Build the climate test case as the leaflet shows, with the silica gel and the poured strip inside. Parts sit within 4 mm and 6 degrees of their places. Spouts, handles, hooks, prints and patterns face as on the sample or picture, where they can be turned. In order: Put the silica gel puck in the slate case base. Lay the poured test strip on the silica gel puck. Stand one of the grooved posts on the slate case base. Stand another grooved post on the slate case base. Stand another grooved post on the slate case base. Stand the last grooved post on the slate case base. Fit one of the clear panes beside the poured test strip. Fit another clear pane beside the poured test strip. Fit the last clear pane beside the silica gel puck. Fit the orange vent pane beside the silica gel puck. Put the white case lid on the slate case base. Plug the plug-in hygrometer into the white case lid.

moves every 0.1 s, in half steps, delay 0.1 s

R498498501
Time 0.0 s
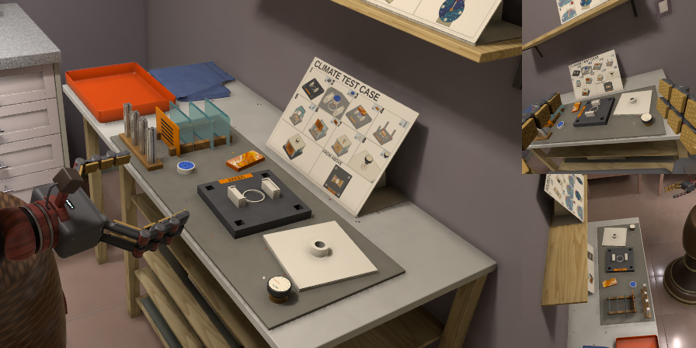C531 R472618435567510573567534434132e412509401

R496500511498498501500
R496506524495494503460
R494516549491488504460
R493526576485480507460
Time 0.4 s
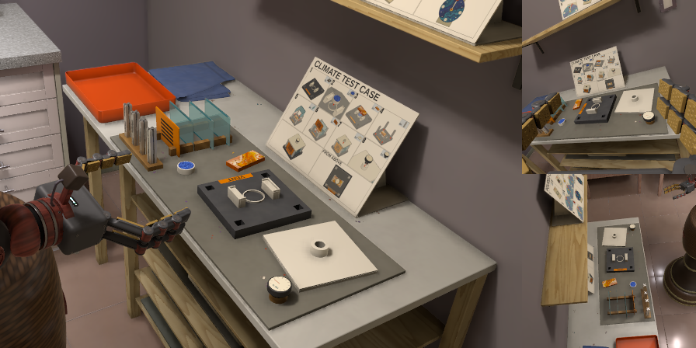C531 R472620440564514576569533436131e413508403

R493532594481476507500
R493536603478474506460
R490538606478472506460
R490540606477472506460
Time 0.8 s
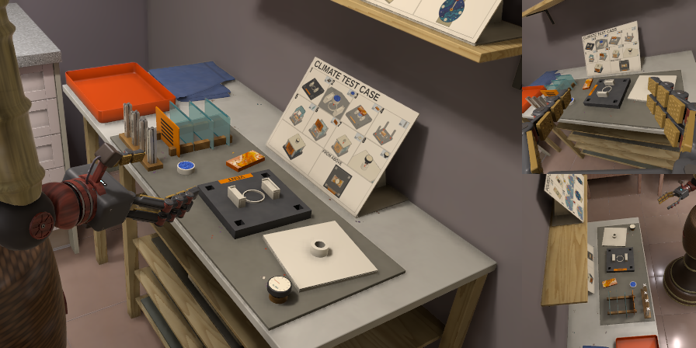C531 R471629462547528583579528446100e418507415

R492538605476472505467
R492538605477470502500
R493538603477470502500
R493540603477472502500
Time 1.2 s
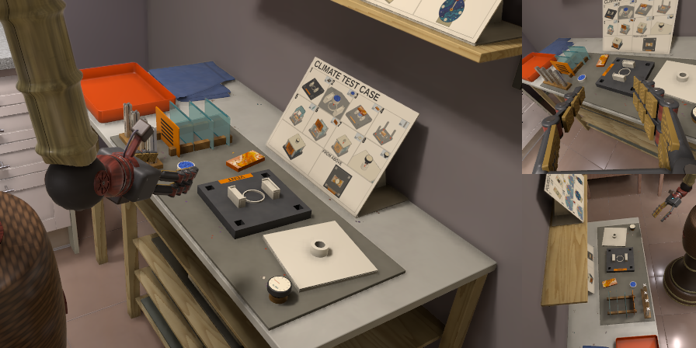C531 R470638485527544585589522460067e422506428

R493540603478472499500
R493540603477470498500
R493538603477470498500
R495538604479470497500
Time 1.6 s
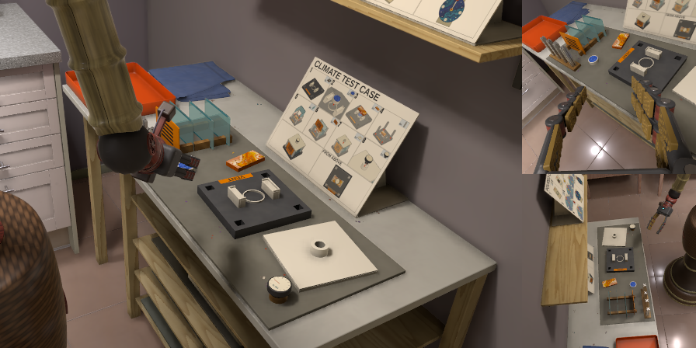C531 R469647507510558581596516477067e427508441

R495540604479470497500
R494540602478470495500
R496540601479468492500
R496540601481468491500
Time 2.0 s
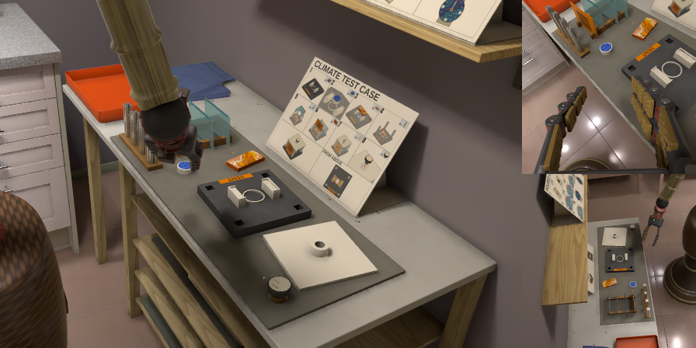C531 R468657529494571570599511497067e433512457

R496540601481470491500
R496540601481470491500
R496540601481468491500
R498542600482468489500
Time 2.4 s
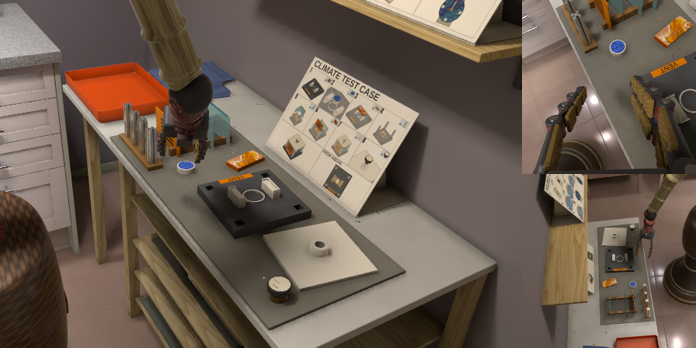C531 R467666552483581556598507519067e439519476

R498542600482468489500
R497542598483470488500
R498542596485470487500
R497542592485470487500
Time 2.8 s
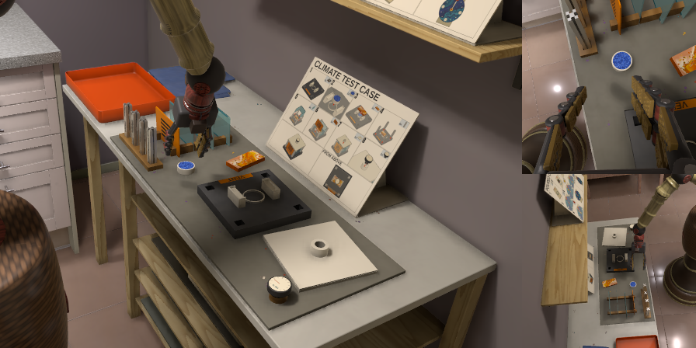C531 R466676573479589540591504541067e441530496

R499538582488474488500
R498532567490478489500
R498524547494484492500
R498516529497490495500
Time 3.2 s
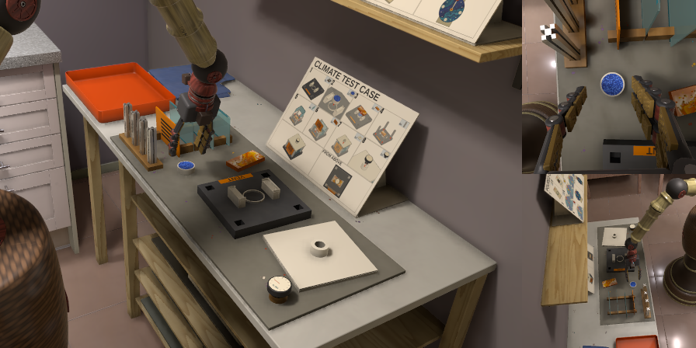C531 R466685589479594528583502556067e440541509

R500508513498496496500
hold
R501496497502500499500
hold
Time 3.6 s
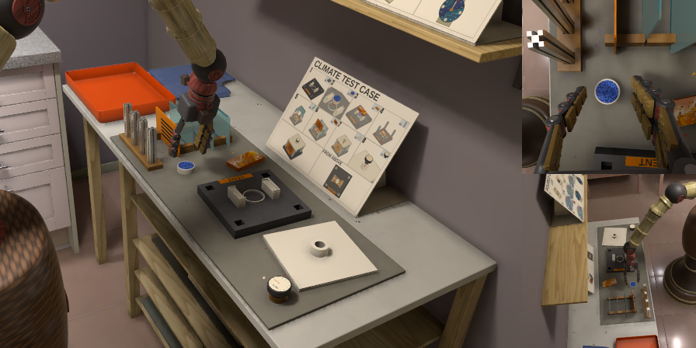C531 R466686591480594527582501557067e440543510

hold
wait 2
R498496496
R497492495
hold
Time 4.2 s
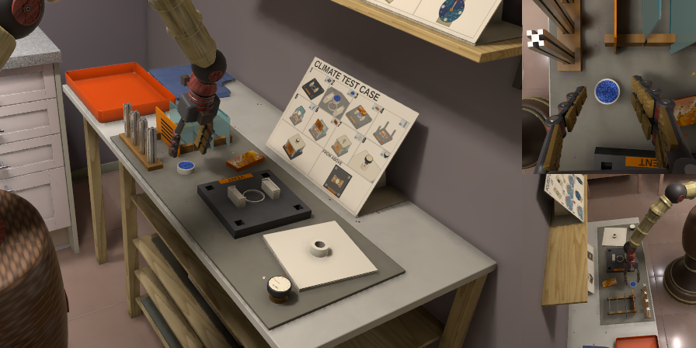C531 R466686590480594527582501557067e440543510

hold
hold
hold
R495504498
R492516497
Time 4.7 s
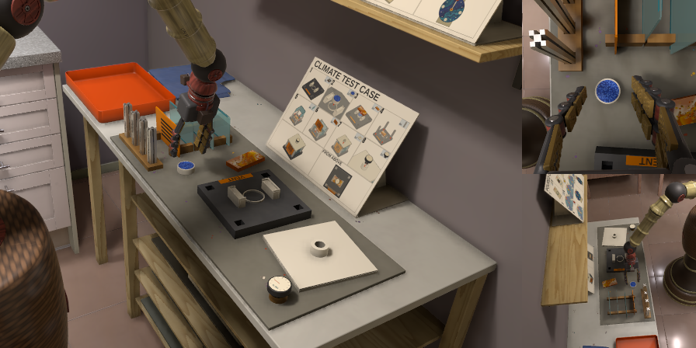C531 R466686590480594527582501557067e440543510

R492532497501502502500
R495542498
R496538497
R498524496502500499470
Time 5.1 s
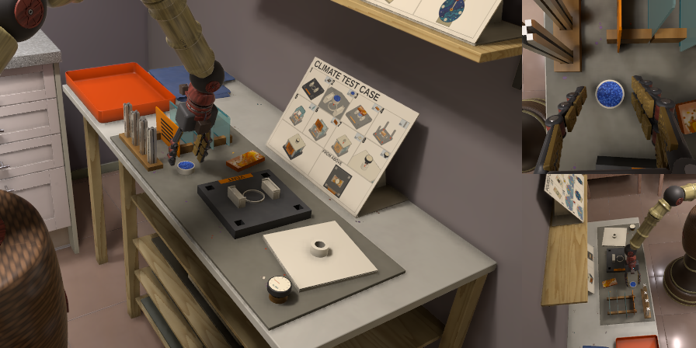C531 R465695590479594527582502557067e441549513

R498508496
R498500496
hold
hold
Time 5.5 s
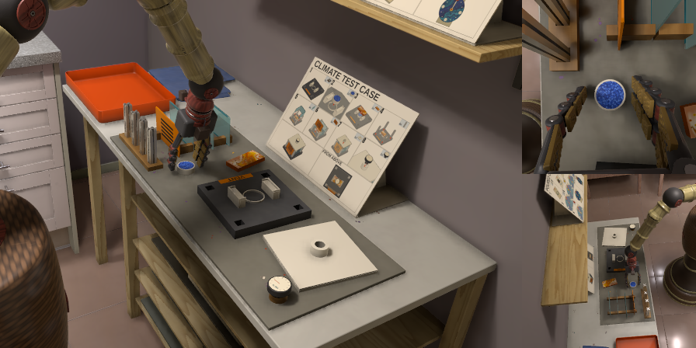C531 R464696590480594528583501556067e441550513

R499496498
hold
hold
hold
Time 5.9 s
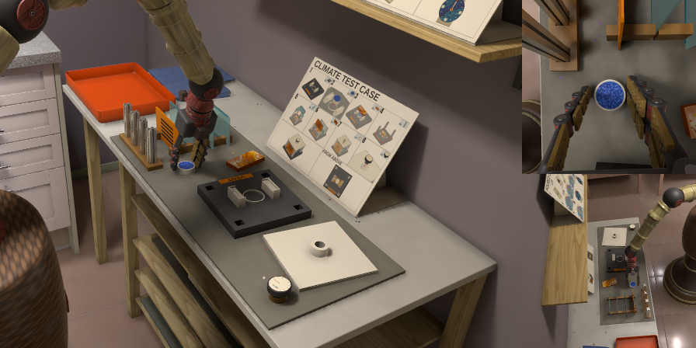C531 R465696590480594528583501556046e441550513

hold
hold
hold
R499482498
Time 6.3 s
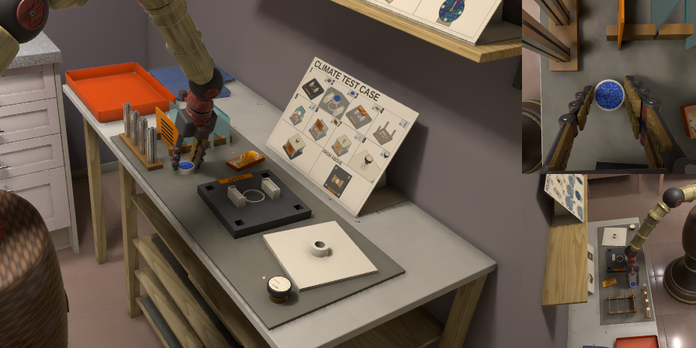C531 R464696590480594528583501556045e441550513

R502466495500498500500
R514454487500488500500
R524454476500478500500
R538456469500470500500
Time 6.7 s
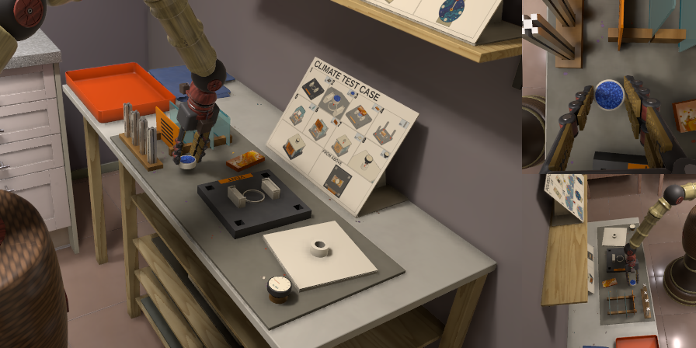C531 R467689588478594526578501563045e442545510

R545460464500466500500
R546468461498464501500
R546472461498462501500
R547474463500462500500
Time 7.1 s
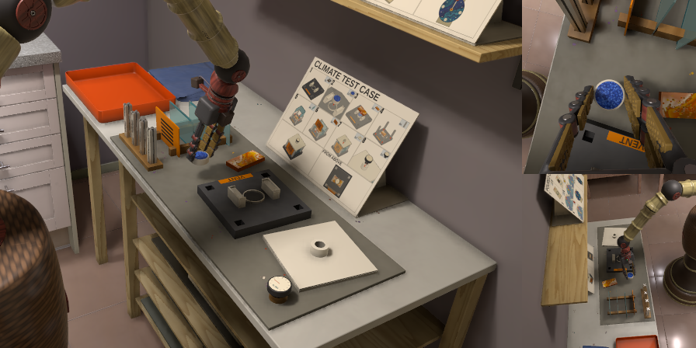C531 R477682581471594519558501581045e448545506

R547476463500462500500
R546478461500462500500
R546480461500462500500
R547480463500462500500
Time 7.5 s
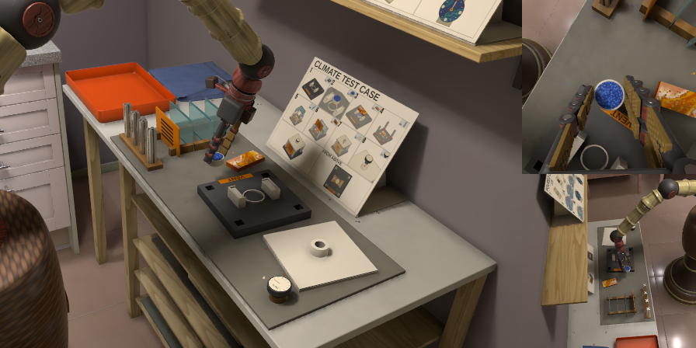C531 R487678573467594511533500594045e454547503

R546484461500462500500
R547482463499462498500
R546484461499464498500
R546488461498464501500
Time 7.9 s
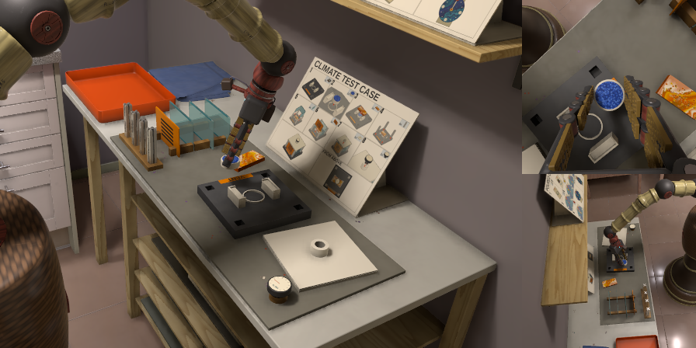C531 R496676567465594503509500600045e458550502

R546492461498462501500
R547496463500462500500
R543502465500466500500
R537512470500470500500
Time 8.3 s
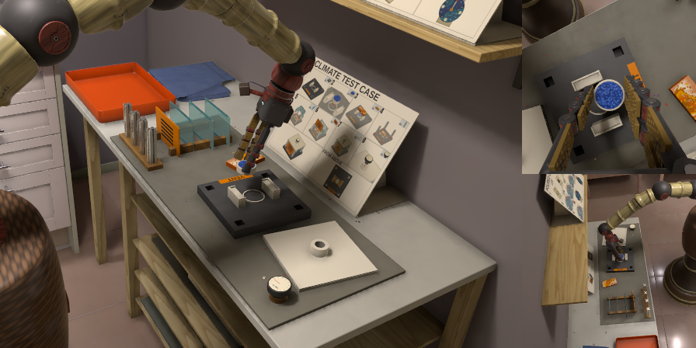C531 R507675558465593492479500598045e464557501

R528520476499476498500
R517524483499486498500
R507520490502494499500
R501512493
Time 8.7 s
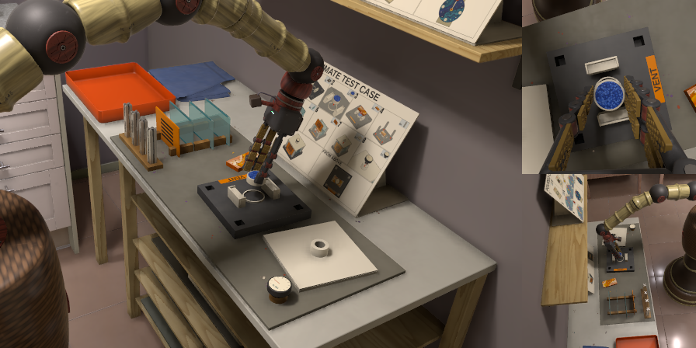C531 R512680555466593488468500595045e466562501

hold
R498496496499500498500
hold
hold
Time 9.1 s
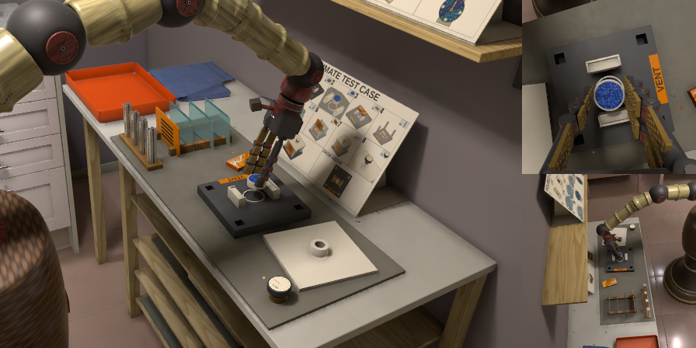C531 R512681555467594488467501595045e466562501

R494508496
R491518495501500502500
R491528495
R496528497
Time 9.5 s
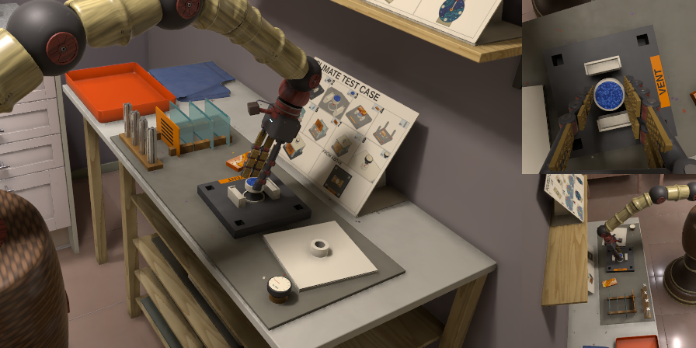C531 R511685555466593488467500595045e467564502

R498522496
R498514496
R498508496
R498508496
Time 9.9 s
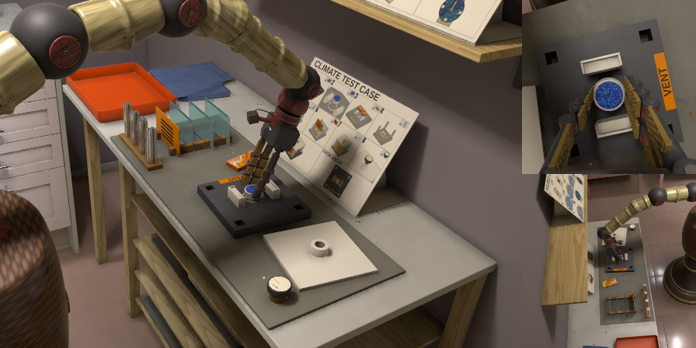C531 R511690555466593488467500595045e467567502

hold
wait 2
R498498496500500500518
hold
hold
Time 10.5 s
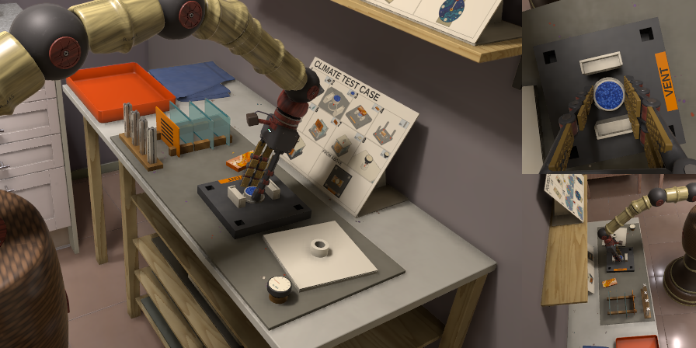C531 R511690555467593488467500595045e467568502

hold
hold
hold
hold
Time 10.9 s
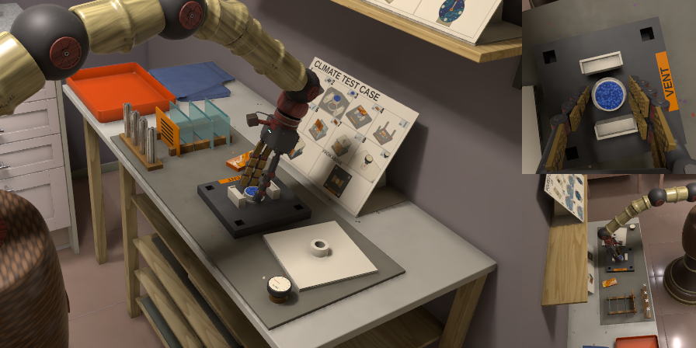C531 R511691555466593488467500595063e467568502

hold
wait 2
R499484498
R498470501
R497460512503496496500
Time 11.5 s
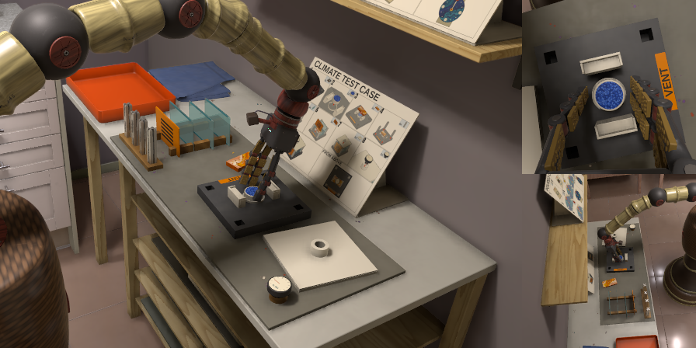C531 R511688555467593488467500595063e467566502

R494462529504490494506
R489468558504484489500
R488476583507480486500
R486484599509476482500
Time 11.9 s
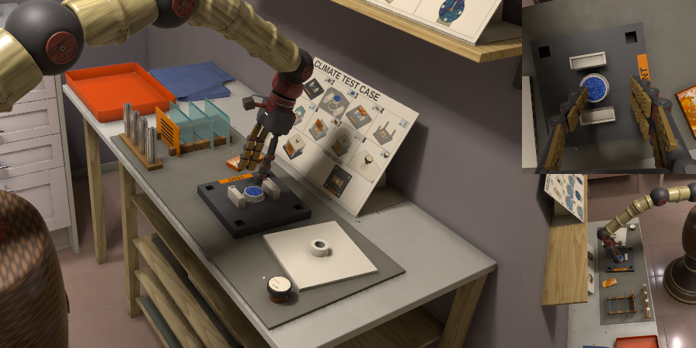C531 R509682567475596488458500591064e462565507

R487490601509474482500
R487494601511474482500
R487498601512474483500
R486504597513474485500
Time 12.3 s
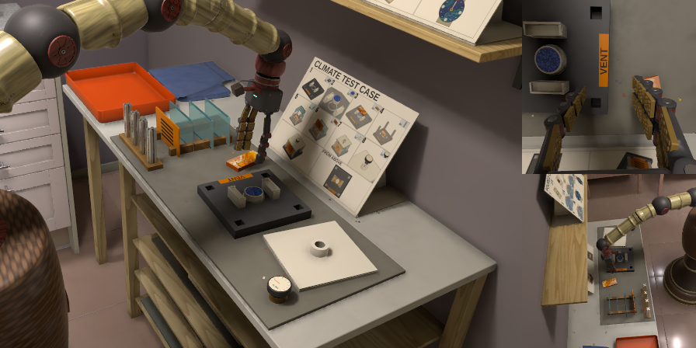C531 R507681589489599491441500581069e455572517

R487508590513476485500
R491518570512482488500
R492524550509486491500
R494524525506492495500
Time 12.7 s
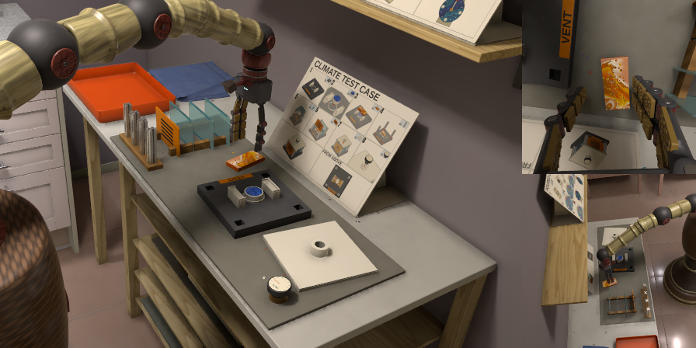C531 R505686606498600497430501572069e450584523

R495518509505496497500
R499508498
hold
hold
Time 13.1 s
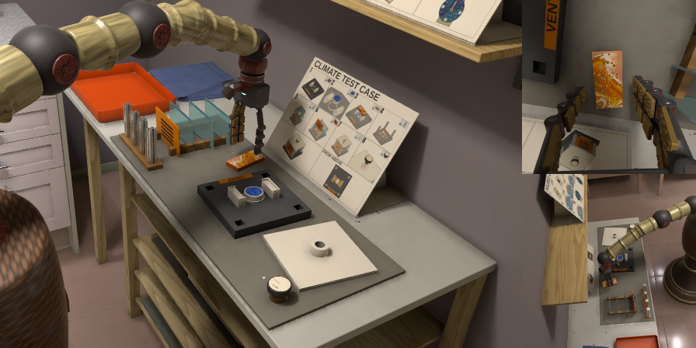C531 R505689607499600499429500570069e450586523

hold
R494506492
R493516490
R495530489
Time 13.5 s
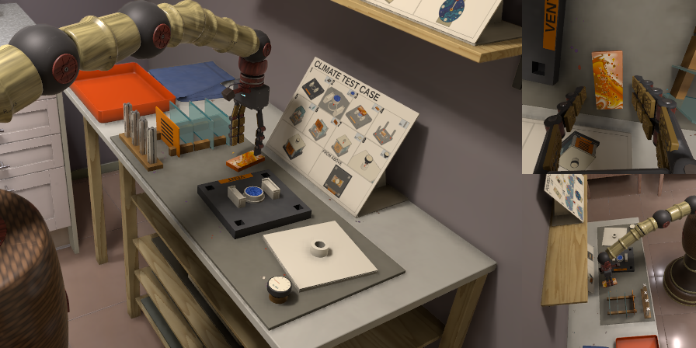C531 R504691607499600499429500570069e450586523

R497538493
R497536493
R497522495502500499470
R497508495
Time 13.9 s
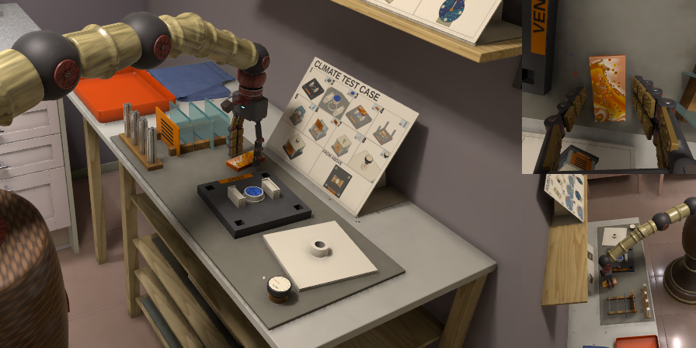C531 R504699607499600499429500570069e450592524

hold
hold
hold
R497496495
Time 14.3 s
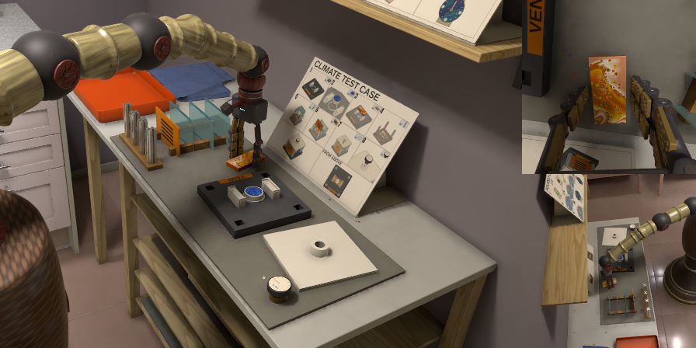C531 R504699607499600500429500570055e450592524

hold
hold
R497480493
R497466493500498500500
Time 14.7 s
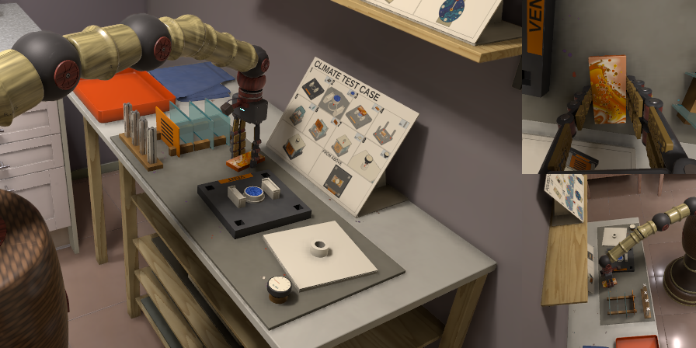C531 R504699606499600499429500570048e450591524

R499452487500488500500
R497452479500478500500
R500456476500470500500
R501464473500466500500
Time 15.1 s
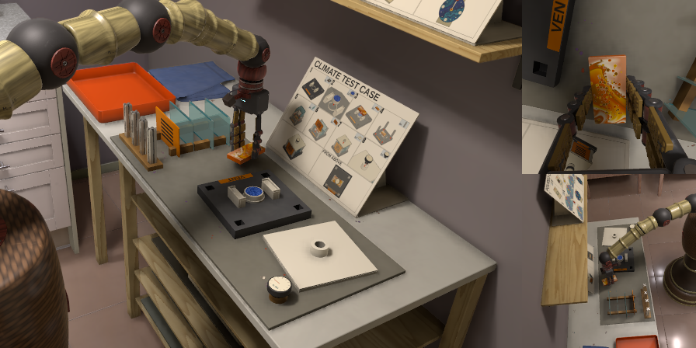C531 R504690604499600500420500559048e450580522

R500474471498462501500
R501478473498462501500
R501482473500462500500
R503480472500462500500
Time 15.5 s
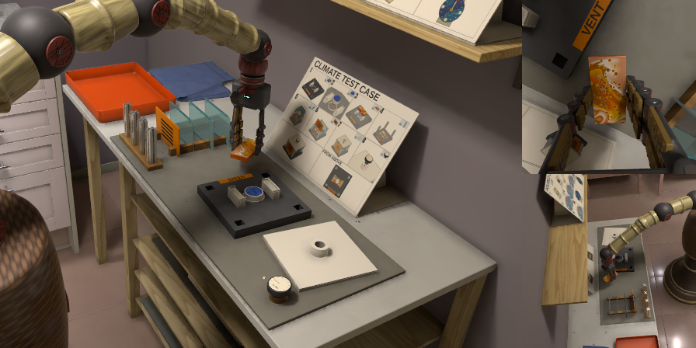C531 R505686599499600499406499535048e450572519

R502482471500462500500
R502484471500464500500
R502484471500464500500
R500486471498462501500
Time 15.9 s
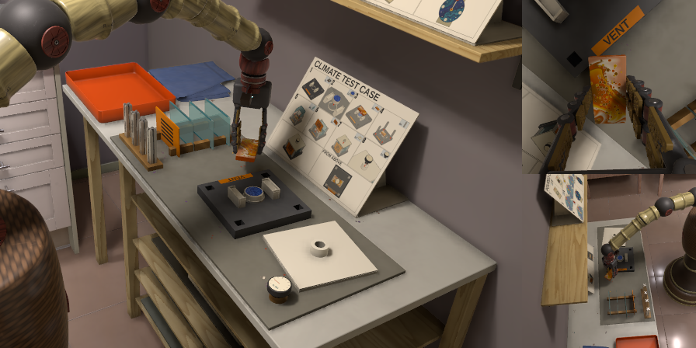C531 R506683593499600499400499508048e450565516

R501488473498462501500
R501488473500462500500
R501488473500462500500
R502490471500462500500
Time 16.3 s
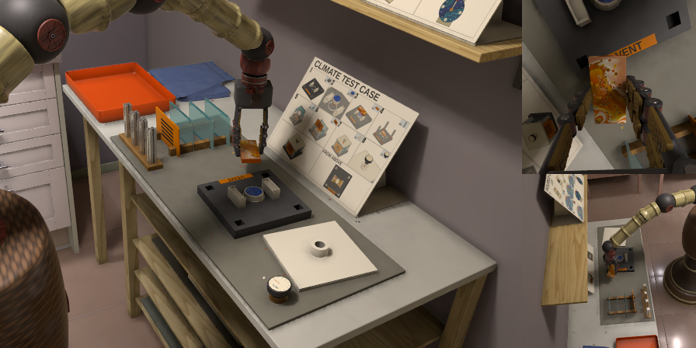C531 R506681588499600499402499479048e451560514

R503490472500464500500
R503490472500464500500
R501490473500462500500
R501492473500462500500
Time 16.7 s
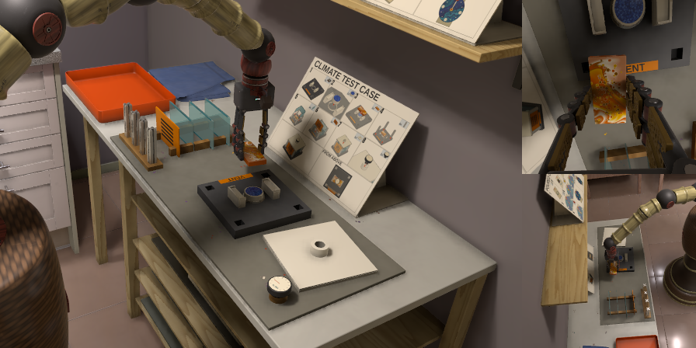C531 R507680583500600499412499453048e451556511

R501492473498462501500
R501492473500462500500
R503490472500462500500
R503492472500464500500
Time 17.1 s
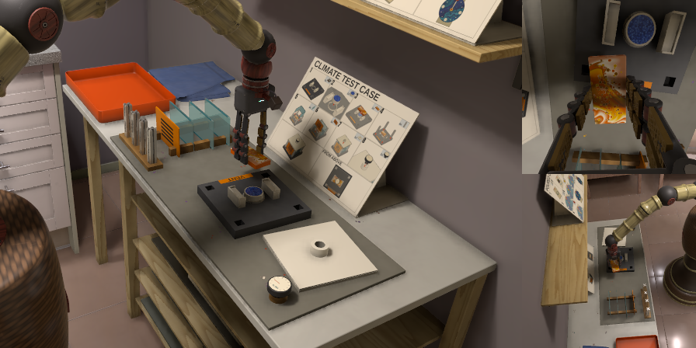C531 R507679578500600499428499430048e451552508

R503492472500464500500
R501494473500462500500
R501492473500462500500
R501492473500462500500
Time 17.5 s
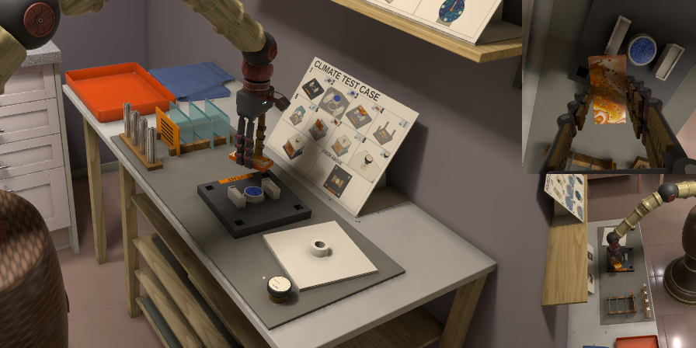C531 R508679573500600499450499413048e452549506

R503494472500462500500
R503494472500462500500
R503494472498464501500
R501494473498464501500
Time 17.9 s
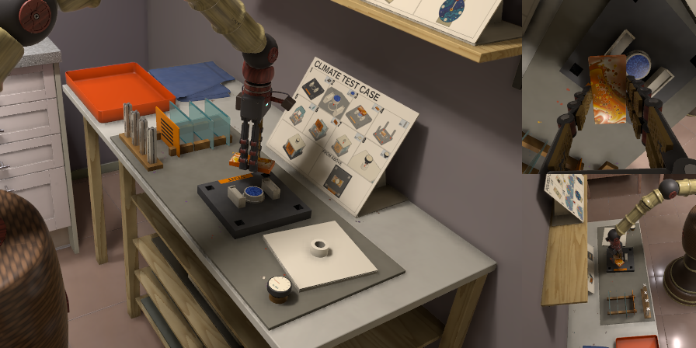C531 R509678567500600499476499403048e452546503

R501494473500462500500
R501494473500462500500
R501494473501462502500
R503494472501462502500
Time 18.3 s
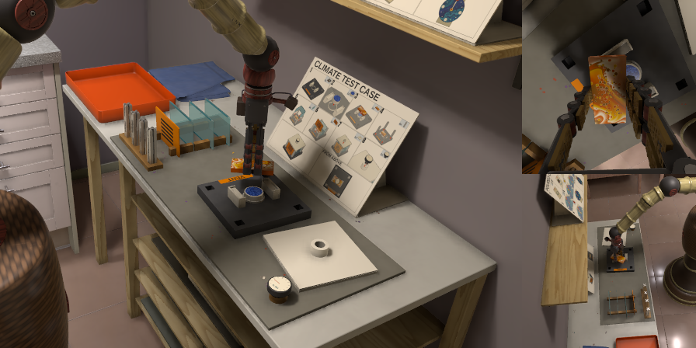C531 R509678562499600499504499400048e452543500

R503494472500462500500
R501496473500464500500
R502500475500464500500
R502502477500466500500
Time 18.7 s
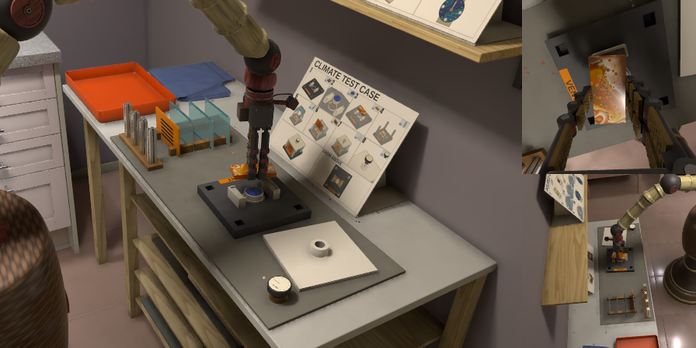C531 R510678557499600500531500405048e453541498

R501510478500470500500
R500516480500476500500
R500520487500484500500
R501520493500492500500
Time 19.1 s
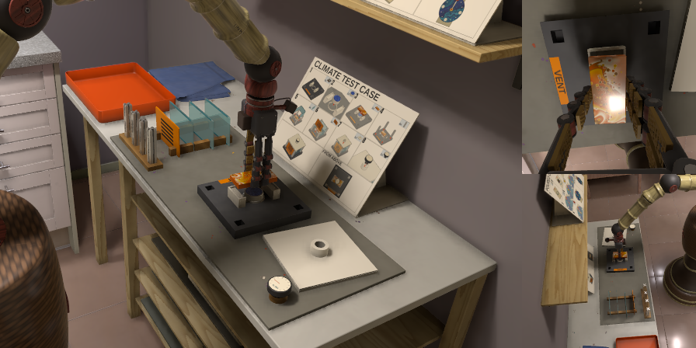C531 R510682554499600499548500412048e454542497

R498512496
Re509504509
R498494496502500499500
hold
